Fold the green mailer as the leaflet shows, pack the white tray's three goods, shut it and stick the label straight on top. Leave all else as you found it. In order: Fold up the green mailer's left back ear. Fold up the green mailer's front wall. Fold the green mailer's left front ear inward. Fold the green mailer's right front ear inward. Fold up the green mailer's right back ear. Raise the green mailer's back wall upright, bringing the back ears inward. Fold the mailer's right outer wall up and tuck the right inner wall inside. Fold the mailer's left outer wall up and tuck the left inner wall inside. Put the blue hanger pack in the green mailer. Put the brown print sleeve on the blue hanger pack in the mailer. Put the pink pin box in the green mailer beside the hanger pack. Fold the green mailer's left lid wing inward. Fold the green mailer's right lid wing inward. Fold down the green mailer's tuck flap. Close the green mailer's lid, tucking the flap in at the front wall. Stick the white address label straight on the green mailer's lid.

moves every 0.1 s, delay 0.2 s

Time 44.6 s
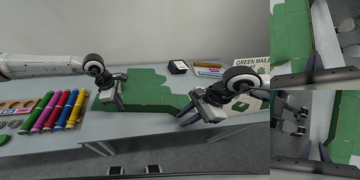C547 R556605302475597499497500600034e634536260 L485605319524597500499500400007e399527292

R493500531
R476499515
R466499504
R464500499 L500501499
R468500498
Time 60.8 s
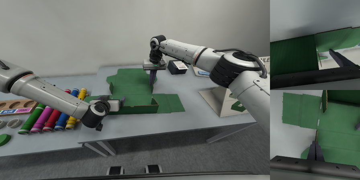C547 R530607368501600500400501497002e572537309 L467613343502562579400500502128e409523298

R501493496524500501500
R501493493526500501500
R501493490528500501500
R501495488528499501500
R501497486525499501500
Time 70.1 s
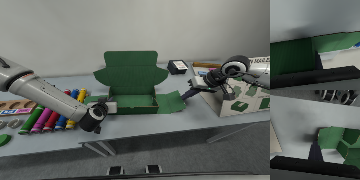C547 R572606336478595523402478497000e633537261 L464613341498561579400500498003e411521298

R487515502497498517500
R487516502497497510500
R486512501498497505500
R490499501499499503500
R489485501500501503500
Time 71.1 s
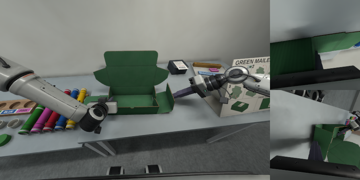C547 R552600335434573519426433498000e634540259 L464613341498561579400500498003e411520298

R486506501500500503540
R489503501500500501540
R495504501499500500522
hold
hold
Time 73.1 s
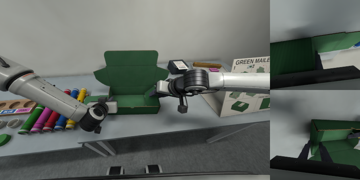C547 R529602338472584547405470497037e618534286 L464613341498561579400500498003e411520298

R503510515514503488484
R503511517516502488500
R503513521518501487500
R503514520512501490500
R505515516505502494500
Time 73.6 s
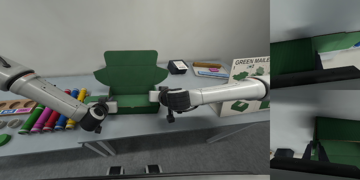C547 R530605344493569572400494497022e607539295 L464613342497561579400500496003e412520299

R505514514
hold
hold
R504513516500502498504
R503514519500500498500
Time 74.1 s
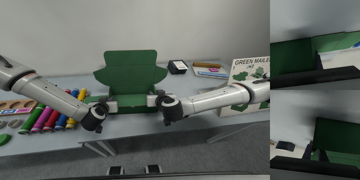C547 R529605347496560580400501495022e603543298 L464613342496561579400500495003e412521299

R504513517499501498500
R504512513
R504512511
R503514509e494497505
R503518508e489492508
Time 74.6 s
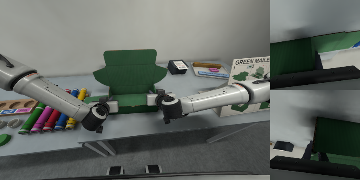C547 R529607349495560580400500493022e604543297 L464613342495561579400500494003e413521299

R503522507e483487511
R503525505e480482513
R504526504e478485512
R504527504e483495509
Re489506506
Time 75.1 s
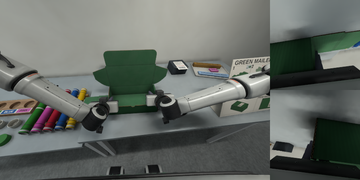C547 R529609351495559581400500493021e599535301 L463613342495561579400500494003e413521300

hold
R504525505
R504524505
hold
R504523505
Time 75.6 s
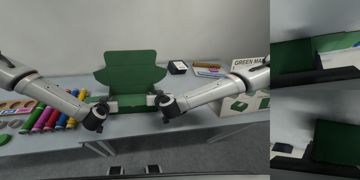C547 R529611351495561579400500493022e596531302 L464613342495561579400500494003e413521300

R504519506
R504515507501501498500
R503510507
R503505508
R503501509501500498500
R503497510
R502496510
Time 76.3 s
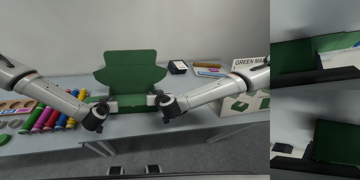C547 R529610350495561579400500493022e597530301 L464613342495561579400500494003e413521299

hold
R502501508503501499504
R503505508
R503511508
R503516508
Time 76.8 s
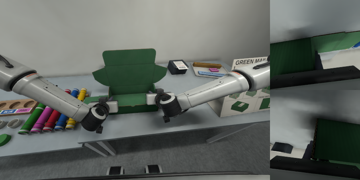C547 R529609351494562578400501492020e597529301 L463613341495561579400501494003e412521299

R503522507e489509506
R503528507e481503509
R503529507e481504509
R503530507e485510508
R500505504499500500500e500501500 L500504504499500500500
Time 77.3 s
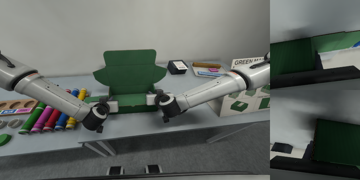C547 R529610352494561579400500492021e594527303 L463613342494561579400499493003e413521300

Re503504499
R499504505
hold
hold
R501502502501500498490 L500509502
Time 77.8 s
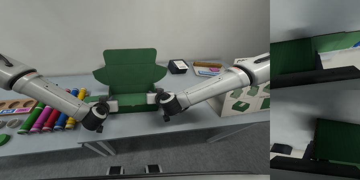C547 R529610351494563577400500492020e594523301 L463612341494561579400500493003e413520298

R502501502500500496500 L500513502
R503500502500500496500 L499517502
R506501502 L500521502
R507503503
R507503503501500497491
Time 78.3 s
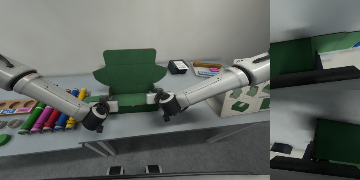C547 R529610351495563577400501492020e594523302 L464613342495561579400501493003e412521299

R506502503501500497492
R504502503501501498494
R504502503501501498495
R503502503500501497495
R502502503500500497495 L499521502
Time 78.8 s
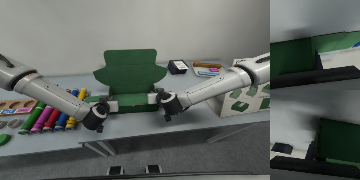C547 R531610351495564577400502492010e595523301 L464613342495561579400500493003e413521299

R502502503500500498495
hold
R502502504501501498504
R501502506504501499500
R500503507506501500500
R501507508507501500500
R501513507
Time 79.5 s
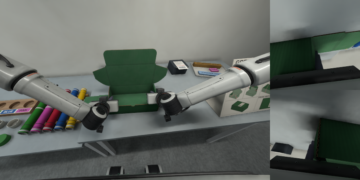C547 R530610352495563577400502492009e595523301 L463613342495561579400500493003e412521299

R501520506e484505508
R502524505e475498510
R502525506e475501510
R503525506e482511509
hold
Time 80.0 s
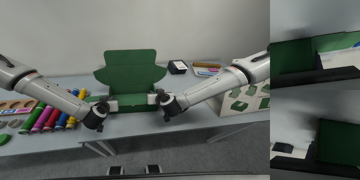C547 R530610353495561579400501493010e591520303 L464613343494561579400500493003e413521300

hold
R502522507e496524506 L500513502499501500521e496513500
R502520507505500499500e499526505 L500506502e489512497
R502518507e501526505 L500505502e493508498
R502516507e500525505 L500502501497501500500e493501497
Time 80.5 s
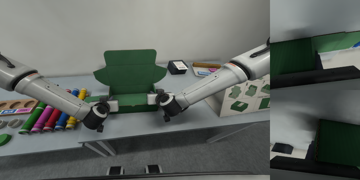C547 R530611352495562578400501493010e589518303 L464612343494561579400500493003e412522299

L499491499488500500500e482487489
R502516507 L499476499480499500500e476473481
L500464496475500498500e472469475
L500462493473500497476e476481478
L490472492471500498500e478492482
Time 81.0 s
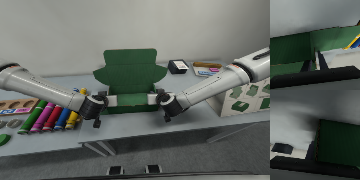C547 R531610351495562578400501492009e591520302 L463607341494573568400499493024e404517294

L475486489469500498500
L463499488470501497500
L457509488473501497500
L453518491481502499500
L452523495489504500500
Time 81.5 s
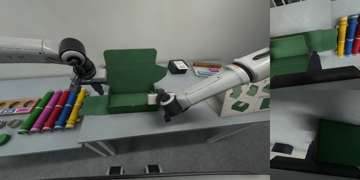C547 R531610351495562578400501492009e591520302 L456594336498597526400500493000e391513283

L452526497494504500500e481513483
L452527498495504501500
L460522499496504501500
L470517499497503500500
L482511500
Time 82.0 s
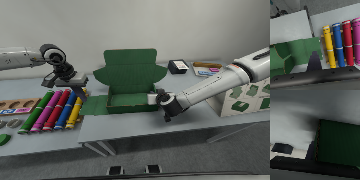C547 R531610352495562578400501492009e591520302 L427605331501600499400501499000e381521275

L492507502499500501500
L498504502499500501500
L500502502
hold
hold
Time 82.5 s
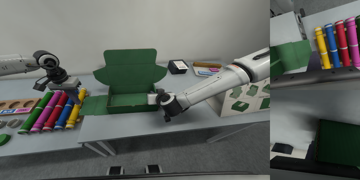C547 R531610351495562578400501492009e591520302 L418610330501600496400501502000e378524272

hold
hold
L501502503
L501503503
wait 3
L500508502
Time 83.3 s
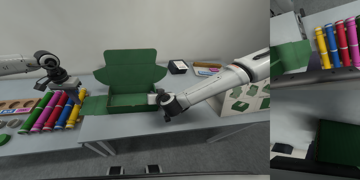C547 R531610352495562578400501492009e591520302 L418610330501600496400501502000e379524273

L500514502
L500516502
L501515502
L505510502
L508504502
